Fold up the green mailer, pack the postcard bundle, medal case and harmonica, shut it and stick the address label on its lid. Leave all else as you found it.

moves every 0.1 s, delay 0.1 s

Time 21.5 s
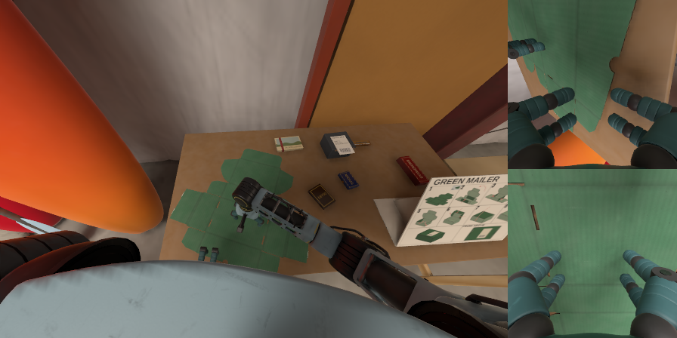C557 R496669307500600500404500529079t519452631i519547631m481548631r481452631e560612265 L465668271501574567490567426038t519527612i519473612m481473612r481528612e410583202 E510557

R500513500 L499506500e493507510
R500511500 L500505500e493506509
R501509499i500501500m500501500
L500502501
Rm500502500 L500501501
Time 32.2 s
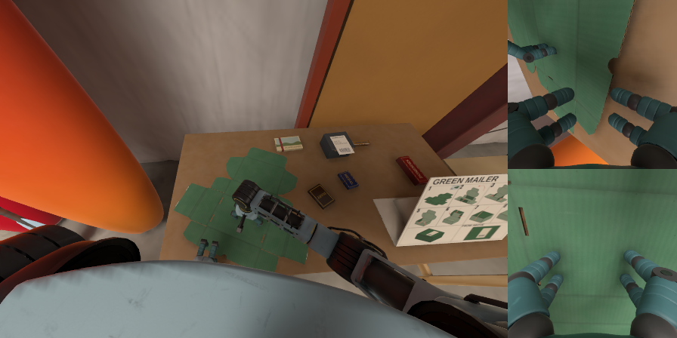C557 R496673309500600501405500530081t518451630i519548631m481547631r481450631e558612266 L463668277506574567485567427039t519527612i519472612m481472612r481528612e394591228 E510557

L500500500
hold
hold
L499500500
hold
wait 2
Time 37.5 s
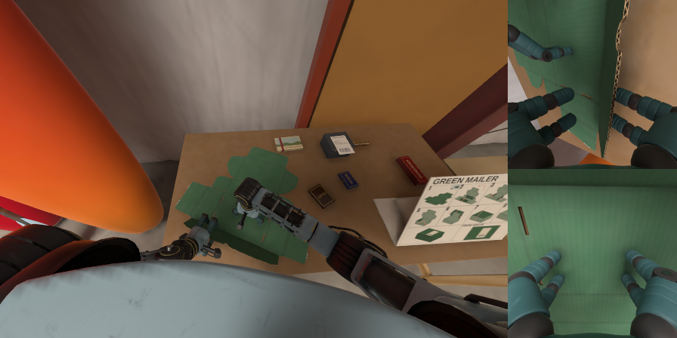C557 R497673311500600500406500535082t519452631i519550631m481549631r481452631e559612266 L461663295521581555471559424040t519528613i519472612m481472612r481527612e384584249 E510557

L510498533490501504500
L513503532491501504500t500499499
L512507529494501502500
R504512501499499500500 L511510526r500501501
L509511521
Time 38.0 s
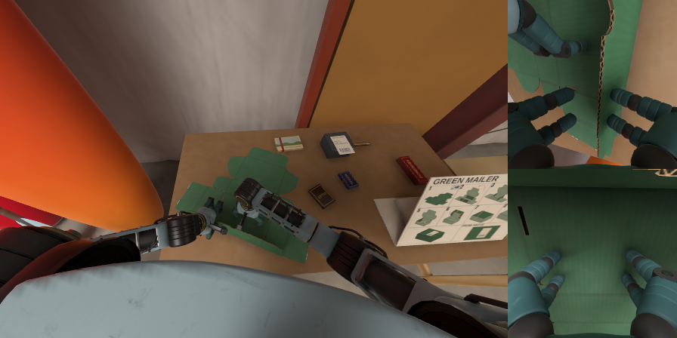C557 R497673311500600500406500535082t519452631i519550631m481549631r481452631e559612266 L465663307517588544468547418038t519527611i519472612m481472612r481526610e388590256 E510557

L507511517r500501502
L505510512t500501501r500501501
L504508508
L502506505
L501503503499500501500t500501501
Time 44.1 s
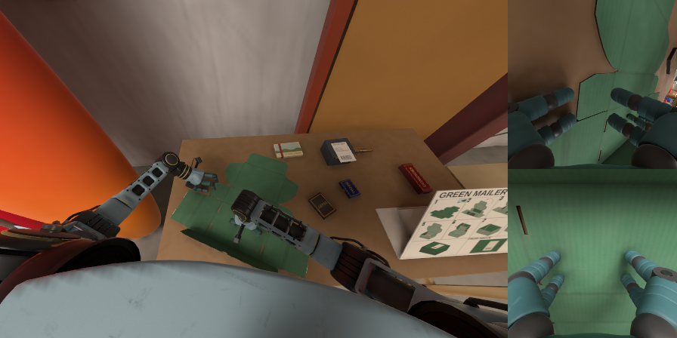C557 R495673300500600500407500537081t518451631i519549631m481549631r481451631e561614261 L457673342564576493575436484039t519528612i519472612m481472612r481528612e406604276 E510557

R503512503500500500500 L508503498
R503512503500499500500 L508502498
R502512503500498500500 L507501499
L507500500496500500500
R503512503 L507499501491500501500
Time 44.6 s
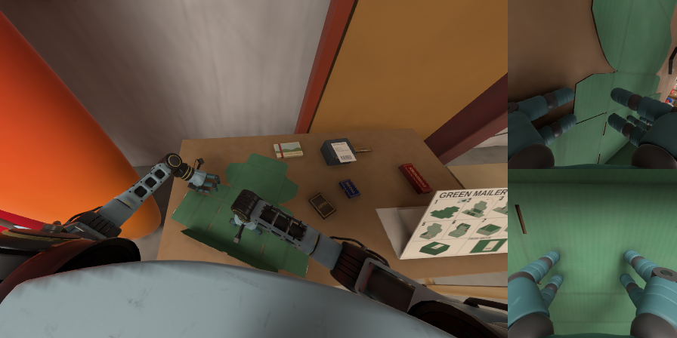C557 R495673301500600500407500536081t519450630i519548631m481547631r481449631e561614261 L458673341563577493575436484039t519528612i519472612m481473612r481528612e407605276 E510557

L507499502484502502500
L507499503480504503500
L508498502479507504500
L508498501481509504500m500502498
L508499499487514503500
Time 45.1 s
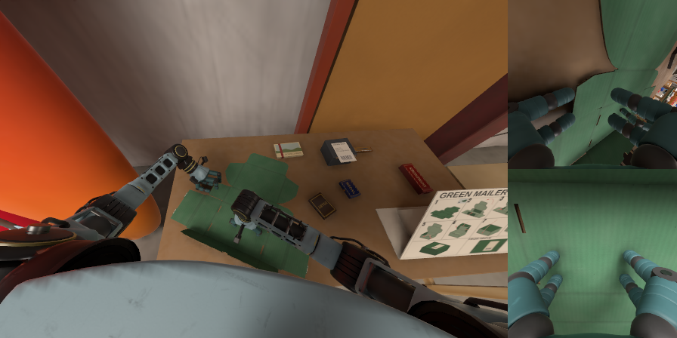C557 R495673301499600500406499535081t519450630i519547631m481546631r481449631e561614261 L459672341559576471578437494039t519528612i519473612m481471613r481528612e414603286 E510557

L508500497494518502500m500503498
L505500497498521501500
L502500498500522500500m500502498
L501499499501520499500
L499498499503517497500
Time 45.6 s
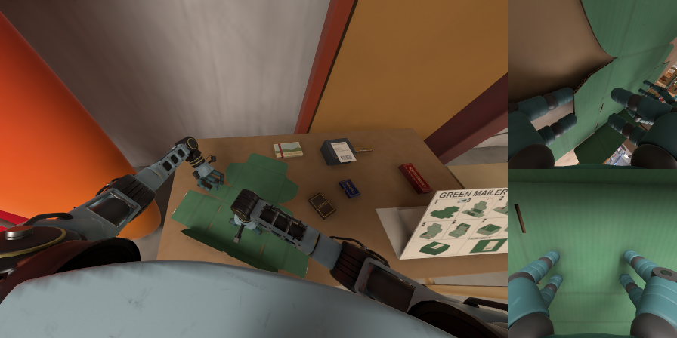C557 R495673301500600500407499535081t519450630i519547631m481547631r481449631e560614261 L460672340545574450575438477039t519528612i519472612m481474611r481528612e424600298 E510557

L499496499507512495500m500499501
L500494499511507492500
L501493498513504490500
L502492498513501490500
L503493497510498492500i500501499
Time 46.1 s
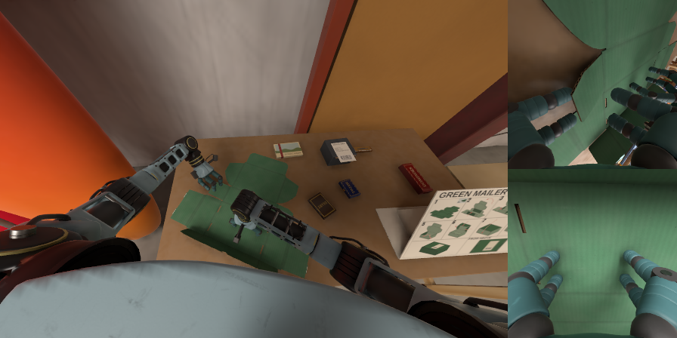C557 R495673301499600500406499535081t519451630i519547631m481547631r481449631e560614261 L459670339545577454565437458040t519528612i519472612m481473612r481528612e420600296 E510557

L505495497507495494500
L508498497503491496500
L510501498501487498500
L512504499500482499500
L513505500500480500500
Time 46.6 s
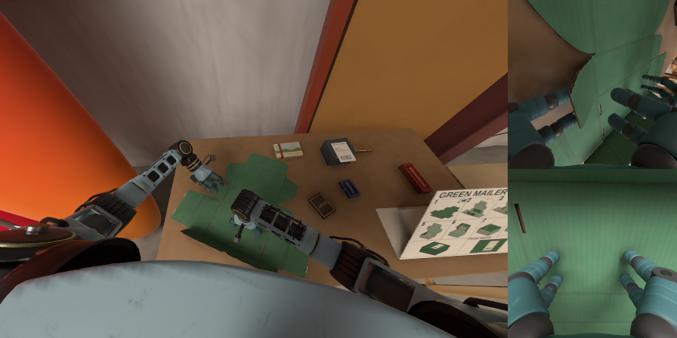C557 R495673301499600500406499535081t519450630i519547631m481547631r481449631e560614261 L462668337555577467566436460039t519528612i519472612m481473612r481528612e413603287 E510557

R504511502500501499500 L510504500500485500500
R505510501500502499500
R505509501
hold
hold
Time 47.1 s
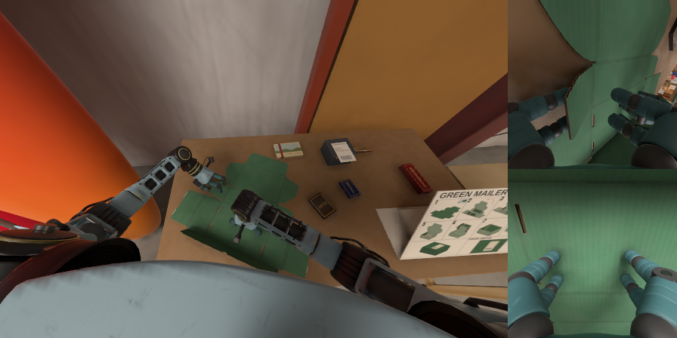C557 R495673300500600500407500536081t519451631i519548631m481548631r481450631e561614260 L465670337559577476571436471039t519528612i519473612m481473612r481528612e411605281 E510557

hold
hold
hold
L502500500
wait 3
L501503501495503498500t500497498r500497498
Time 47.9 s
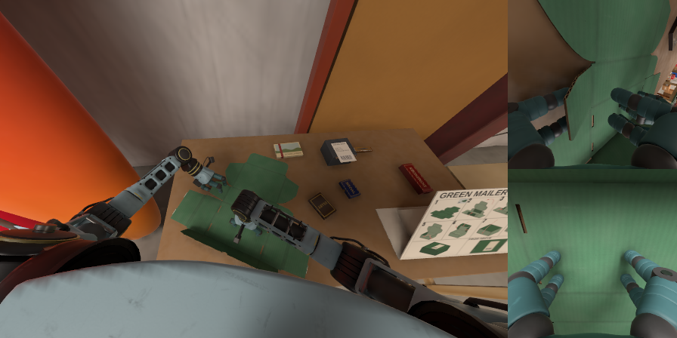C557 R495673300500600500407500536081t519452631i519549631m481548631r481450631e561614260 L465669337560577476571436471039t519528612i519473612m481472612r481528612e411605281 E510557

L500505501491506495500
L500506501488508495500t500497498r500497498
L500505501489509497500t500497498r500497498
L501502500490509502500t500497499r500497499
L502500499492509506500t500496499r500496499
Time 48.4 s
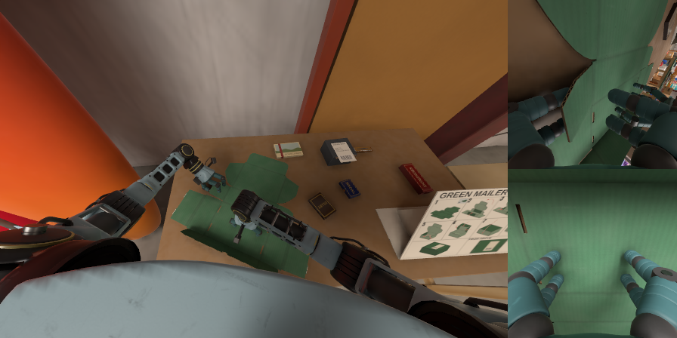C557 R495673300500600500407500536081t519452631i519549631m481548631r481451631e561614260 L465671337561569461565428474035t519524609i519473611m481472612r481524609e418604288 E510557

L503499499493509510500t500495500r500495500
L504499499493510512500t500495500r500495500
L503499499493510513500t500495500r500495500
L503499499493510512500t500495500r500495500
L502499499496507509500t500495500r500495500
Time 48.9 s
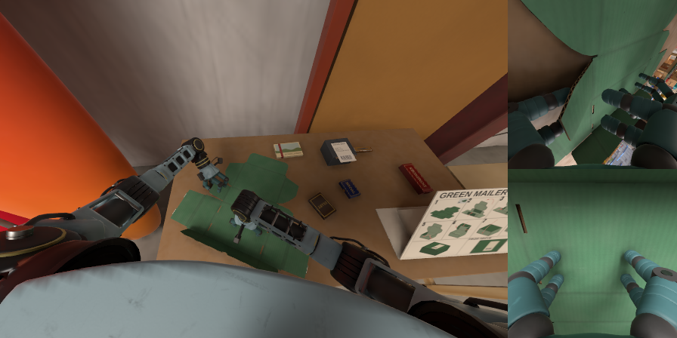C557 R495673300500600500407500536081t519452631i519549631m481548631r481451631e560614260 L465671336544571445571435472027t519517609i519473611m481472612r481518609e426601297 E510557

L502499500498504505500t500495500r500495500
R504509501500501500500 Lt500495500r500495500
Lt500495500r500495500
Lt500495500r500495500
Lt500495500r500495500
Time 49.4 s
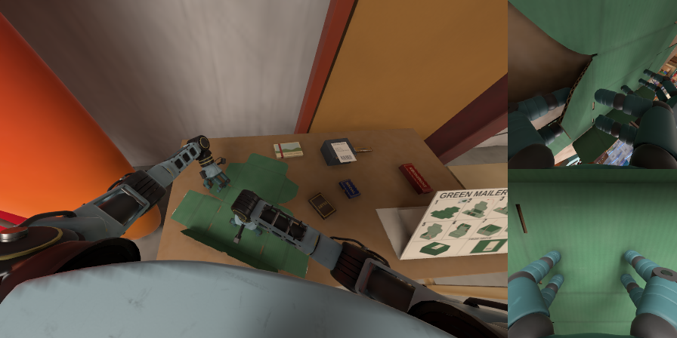C557 R495673300500600500407500536081t519452631i519549631m481548631r481451631e561614260 L466671335537572441573438470020t519509609i519473611m481472612r481510609e430599300 E510557

Lt500496500r500495500
L500500500501500500500t500500499i500502499m500502499r500499499
L500499499504500499500t500499498i500506498m500507498r500497497
L500497498509500497500t500497496i500511495m500512495r500494494
L499495496515500494500t500494495i500513493m500515492r500491492
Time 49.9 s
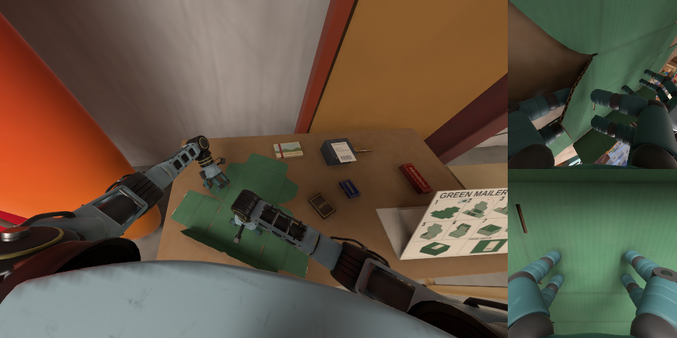C557 R495673300500600500407500536081t519452631i519549631m481549631r481451631e560614260 L466671335538573443572439469013t519505608i519476610m481474612r481506607e429600299 E510557

L498494493521500491500i500510495m500511494r500493495e454507465
L497493491525500489500t500493498i500508494m500508494r500492497
L496493489529500487500m500504496
L496493487532500486500t500496500
L495494486534500486500i500507495m500505496r500494498
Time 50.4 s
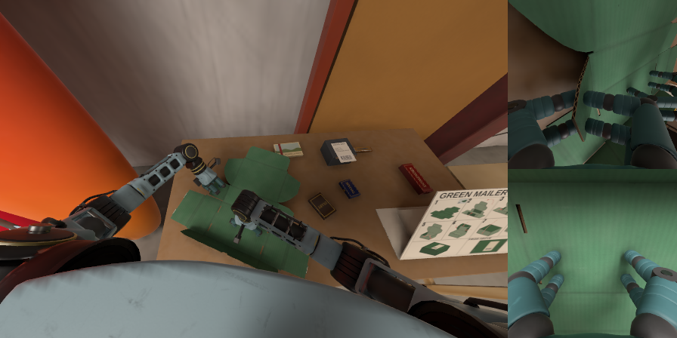C557 R495673300500600500407500536081t519452631i519549631m481549631r481451631e561614260 L465669333548583471564444448000t519497604i519483607m481484607r481498603e410602284 E510557

L495495485534500485500
L495497484535500485500
L495500484535500485500
L495502485535500485500
L495504486534500486500
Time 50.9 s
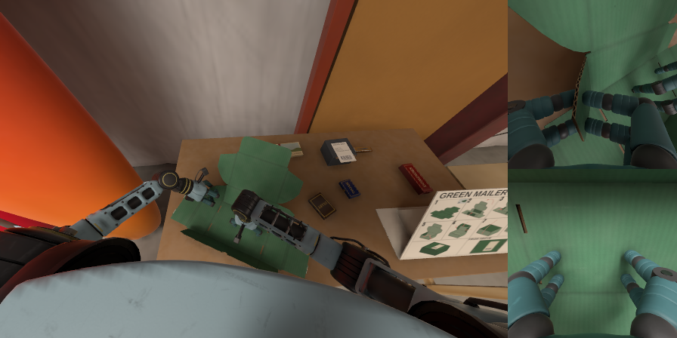C557 R496673300500600500407500537081t519452631i519549631m481549631r481451631e561614260 L463667328566574512554465423000t519497605i519482607m481483607r481498604e395598261 E510557

L494506488533499487500i500509494
L494507489531499488500
L494507491527499490500
L496506493520499493500
L497504496513499496500r500495496
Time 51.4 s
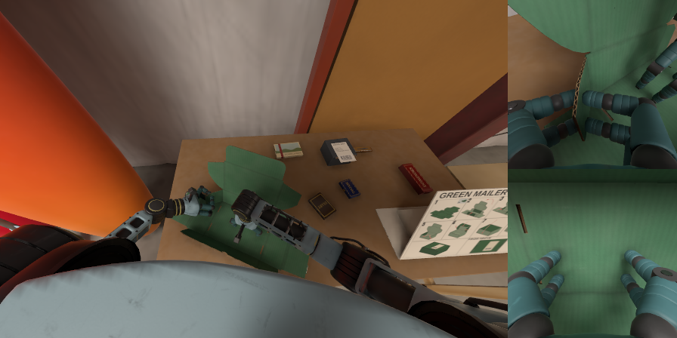C557 R496673300500600500407500537081t519452631i519549631m481549631r481451631e561614260 L461668324578549540550492414000t519497605i519482608m481483607r481498604e400602240 E510557

L498503498507499498500
L499502499
hold
hold
R510496491501510501500
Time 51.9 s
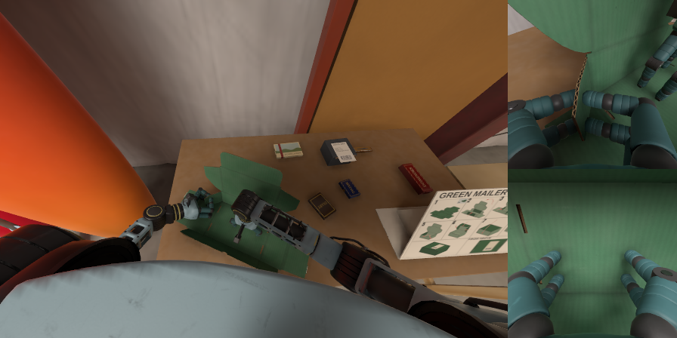C557 R495673300500600500407500537081t519452631i519549631m481549631r481451631e560614260 L461668323579543544550497413000t519497605i519482608m481483607r481498604e405605235 E510557

R517485482502520503500 Lr500494496
R523480477504537507500
R526482478506549510500t500499500i500500499m500501500r500499500 Lt500498499
R527488480505558512500i500501500m500501500
R527491482504561513500
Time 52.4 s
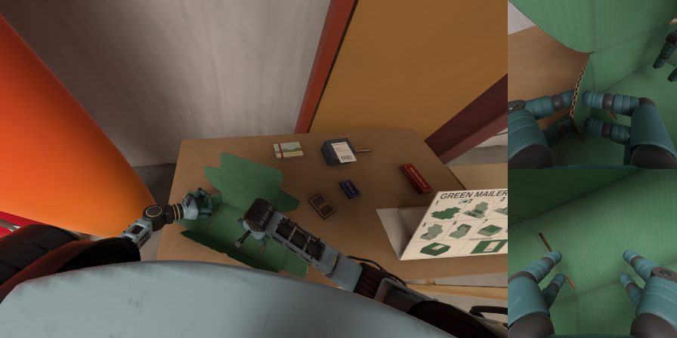C557 R503667293493600507432490573079t518453631i519548631m481548631r481452632e568618249 L460668322579543544550497414000t519497605i519482608m481483607r481498604e405605234 E510557

R527492483501562515500 Lm500506496r500495496
R527493483500561517500
R527493483499560518500i500499500
R527493482498560519500
R527492482496559521500
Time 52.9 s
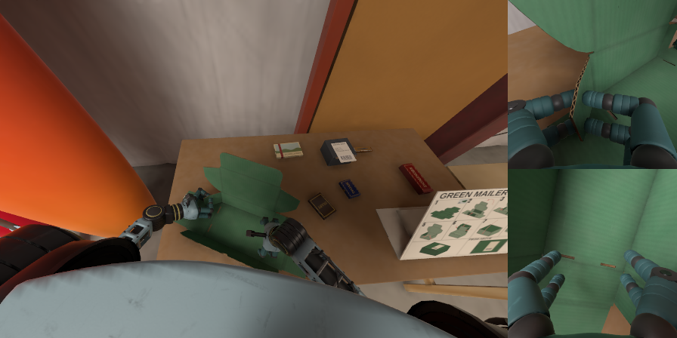C557 R513664286480596520519484597080t518452631i519548631m481548631r481452631e575618222 L460668323579543544550497414000t519497605i519482608m481483607r481498604e405605234 E510557

R527492483495558523500
R527493485495554525500
R527494486497548525500 Lm500505497
R527496491503533523500
R526498497513516519500
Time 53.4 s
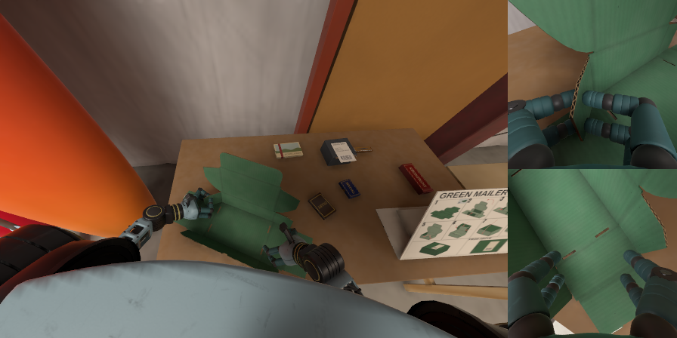C557 R524661280467588534584511553080t518452631i519548631m481548631r481452631e575607195 L460668323579543544550497414000t519497605i519482608m481483607r481498604e405605234 E510557

R525502506527497513500e554467490
R524504513539484506500e570470512
R525506517548477498500
R524506520551476494500
R520507527546477494500
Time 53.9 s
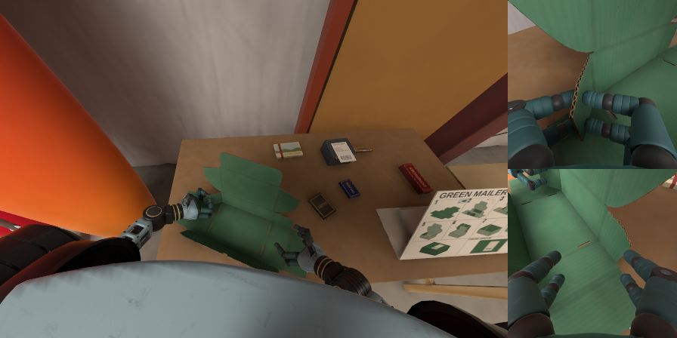C557 R533661285450559563576495565080t518452631i519548631m481548631r481452631e596594192 L460668323579543544550497414000t519497605i519482608m481483607r481498604e404605234 E510557

R511508533537478495500
R492507533522476498500 Lt500498498
R472505529511473499500
R460503524503472499500
R459502520500474499500
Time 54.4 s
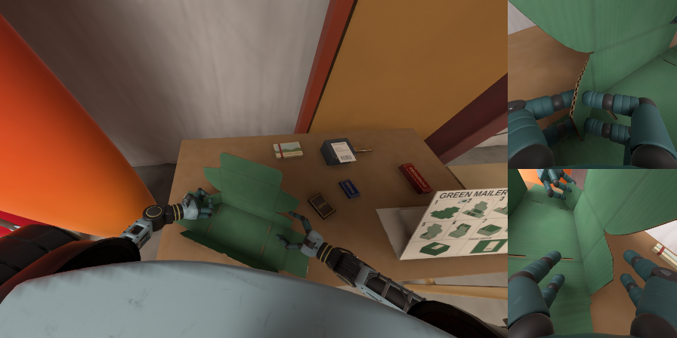C557 R530663298429533562550462578080t518452631i519548631m481548631r481452631e610596218 L460668323578543544550497414000t519497604i519482608m481483607r481497604e404605234 E510557

R469503510499481499500
R481505501500488499500
R491508495500494499500
R496510494
R498508496
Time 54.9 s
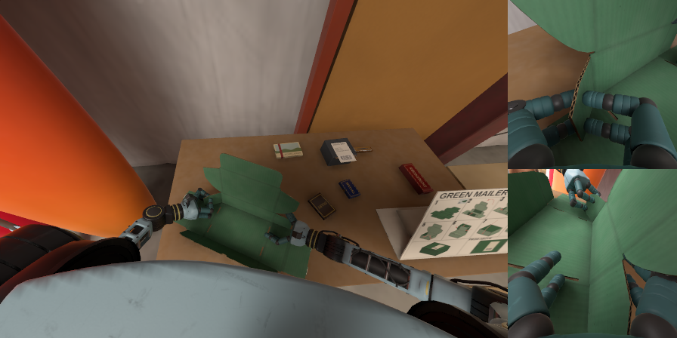C557 R520665300417533545532462587080t518452631i519548631m481548631r481453631e610598238 L460669322578543544550498414000t519497604i519482607m481483607r481497604e404605234 E510557

hold
R499507500r500495499
Rr500493499
Ri500497500r500491499
Rr500490499
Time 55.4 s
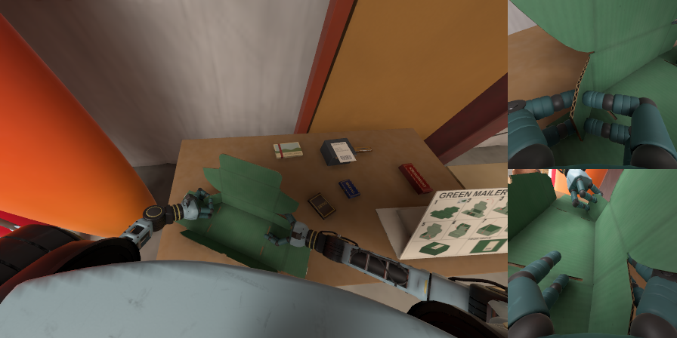C557 R519666300417534544531463588082t518452631i519550631m481548631r481458631e610598239 L460669323579543544550498414000t519497604i519483607m481483607r481497604e405605235 E510557

Ri500496501m500499500r500489500 Lt500498499i500506496m500504498r500496497
Rr500488500 L500499500t500499500i500502499m500501500r500499499
Rr500487500 L500498500t500501500i500499500m500499500r500501500
Rr500486499 L500498500500502501500t500503500i500497500m500497500r500503500
Ri500496500r500485499 L499498499500504502500t500506500i500496500m500495500r500505500
Rr500484499 L498498498500509503500t500522502i500483510m500483510r500525503
Rr500483498 L496498496499514503500t500526506i500474520m500479519r500525507
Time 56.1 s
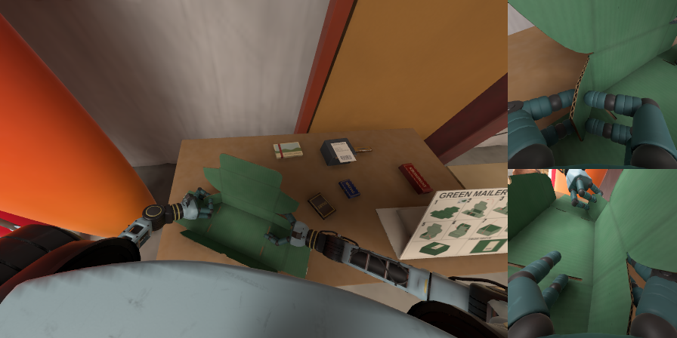C557 R519666300417534544531464588081t518452631i519549631m481548631r481457631e610598240 L460668323579544543549498413004t519500604i519479608m481480608r481500604e404604235 E510557

Rr500482498 L495499494499520503500t500520506i500474519m500483517r500522506
Rr500481498 L494499494499524503500t500511504i500489508r500512504
L493500493500526502500t500505502i500504495m500498500r500506502
Rr500480497 L493500493500526500500i500511491m500504493
Rr500479497 L493500493501526497500i500512490m500509490
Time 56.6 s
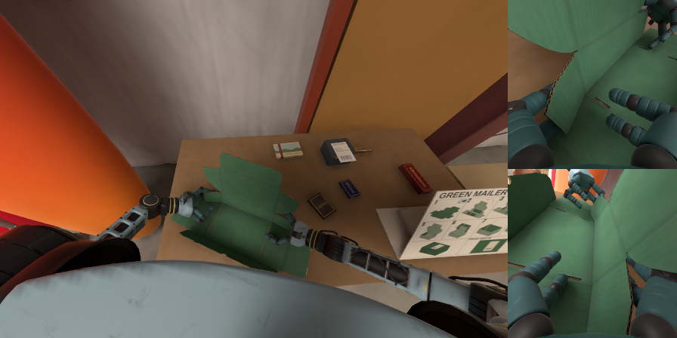C557 R519666300417534544531464588080t518452631i519548631m481548631r481456631e610598240 L458668319586547519522499402053t519526611i519456626m481460626r481526611e399603244 E510557

Rr500478497 L494500492501525496500i500513489m500511489r500501501
Rr500478496 L498500488501522497500i500512489m500509492
Rr500477496 L504500483500516499500i500510490
Rr500477496 L514500478i500507492m500502497
Rr500476495 L523499476500501500500
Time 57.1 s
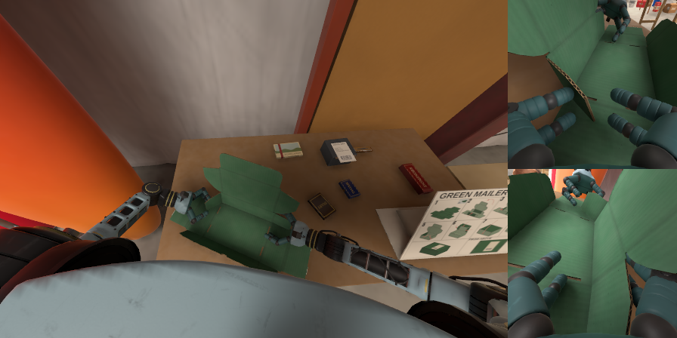C557 R519666300417534543531464588079t518452631i519547631m481548631r481455631e610597239 L457668314589544490488500401037t519527612i519473611m481472613r481527612e399604255 E510557

Rr500475495 L532499480500491502500i500501498
Ri500499500 L536499487500481503500i500499501
Rr500474495 L536498495500473505500i500497503e500496462
Rr500474494 L534497501500469505500i500496504
Rr500473494 L531496507499467506500i500495504
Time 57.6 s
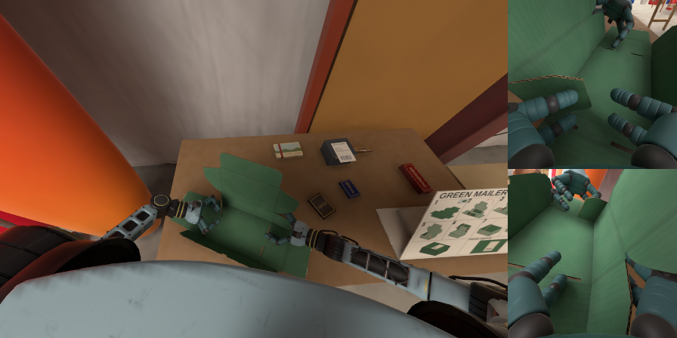C557 R519666300417534543531464588079t518452631i519548631m481548631r481455631e610597240 L470668307588548503503500400034t519527612i519477607m481473612r481527612e399603244 E510557

L527496510499467505500i500495504
Rr500472493 L523496511499468505500
L519492510499471504500i500496503
Rr500471493 L508474502500479502500
Ri500499501 L496456491501490502500i500497502
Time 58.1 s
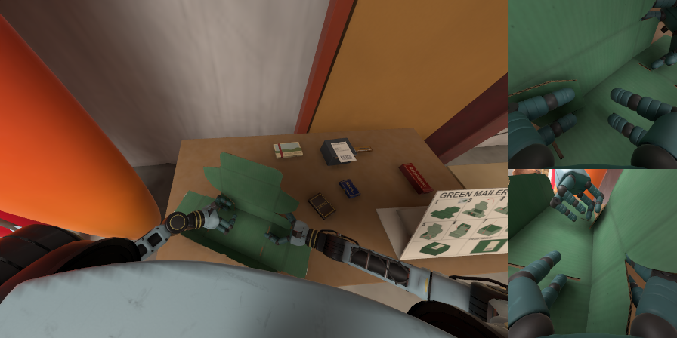C557 R519665300417534544531464588080t518452631i519548631m481548631r481454631e610597240 L481667312573555539547500412038t519527612i519472612m481473612r481527612e402603233 E510557

Rr500471493 L484451482504503505500
Rr500470492 L479459478508514509500i500500499
L476474476514526514500i500502498e451453517
Ri500498500 L474486475519536517500e443444537
Rr500469492 L471493474522542517500e445436553
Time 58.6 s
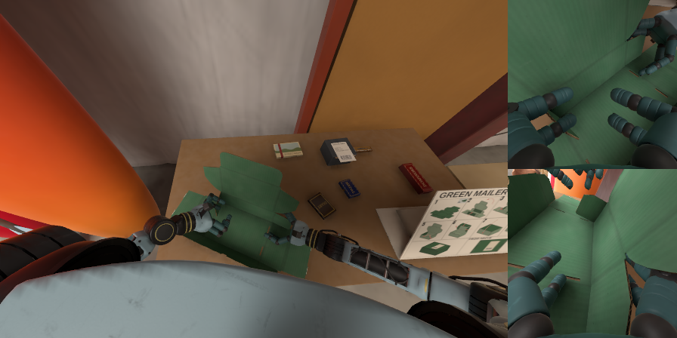C557 R519665300417533544532464588080t518452631i519549632m481548631r481454631e610597240 L476650305570559541543512410039t519527612i519472613m481473612r481527612e394591226 E510557

Rr500469491 L470496474524544515500e459441547
Rr500468491 L470497475524545513500e482464513
L471497475525546510500e504492476
L470497473525547506500e517511459
Rr500468491 L470497472526547503500e522517459
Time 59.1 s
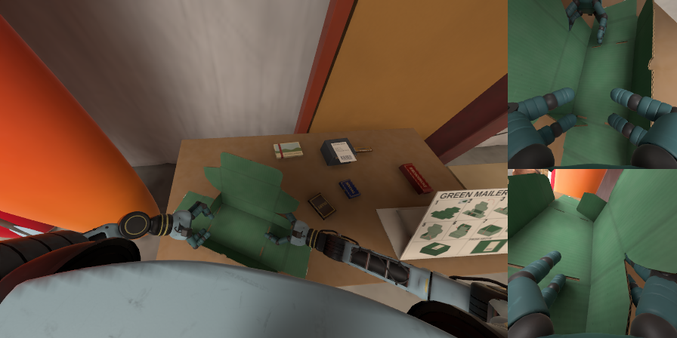C557 R520665300417534544531464588080t518452631i519548631m481548631r481453631e611597239 L463648293574566516477547415038t519527612i519473612m481473612r481527612e380572235 E510557

L469497473526547499500e525522465
R499507497i500498499r500467490 L470497474526547496500e527526471
L470497474525547493500e529530477
L470498474525545491500e529531484
Ri500499500r500467490 L473503475523542488500e521526494
